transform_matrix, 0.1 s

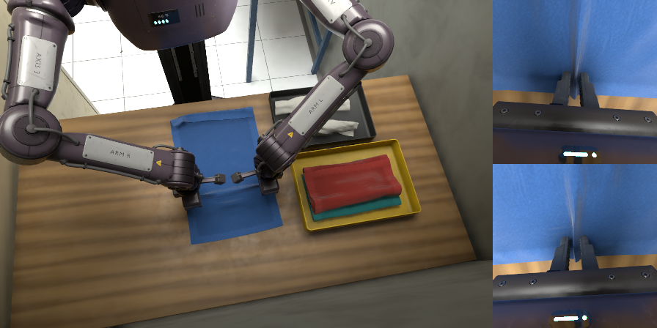R 425 -92 16, 0 0 -100, 100 -8 0, 15. L 449 121 16, 0 -1 -100, -100 9 0, 13. Base. Camera 693 -45 1012, -30 13 -94, 30 95 3
right matrix: 0.080 0.997 0.000 0.425 0.997 -0.080 0.001 -0.092 0.001 0.000 -1.000 0.016; gripper: 0.015
left matrix: -0.088 -0.996 0.000 0.449 -0.996 0.088 -0.008 0.121 0.008 0.000 -1.000 0.016; gripper: 0.013
base: 0.000 0.000 0.000

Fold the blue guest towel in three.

right matrix: 0.080 0.997 -0.003 0.424 0.997 -0.080 0.000 -0.093 0.000 -0.003 -1.000 0.013; gripper: 0.012
left matrix: -0.088 -0.996 0.000 0.449 -0.996 0.088 -0.007 0.122 0.007 0.000 -1.000 0.013; gripper: 0.010
